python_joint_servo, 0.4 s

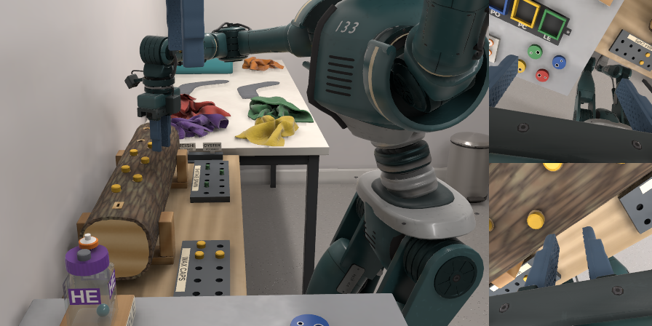R joints 73 57 -74 111 -99 94 -94, 430 -253 183, 1 0 -100, -54 -84 0, 28. L joints 151 53 -126 87 -57 107 -148, 416 347 482, 0 0 -100, 6 -100 0, 110. Torso joints 424. Base. Camera 465 975 571, -17 -93 -34, -98 18 0
right.servo_j([1.273, 0.992, -1.293, 1.939, -1.727, 1.646, -1.648])
right.gripper.move(0.028)
left.servo_j([2.636, 0.917, -2.201, 1.519, -1.000, 1.875, -2.588])
left.gripper.move(0.110)
torso.move(0.424)
base.move(0.000, 0.000, 0.000)

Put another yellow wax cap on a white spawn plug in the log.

right.servo_j([1.240, 0.765, -1.341, 1.997, -1.801, 1.660, -1.373])
left.servo_j([2.636, 0.918, -2.201, 1.520, -1.000, 1.875, -2.587])
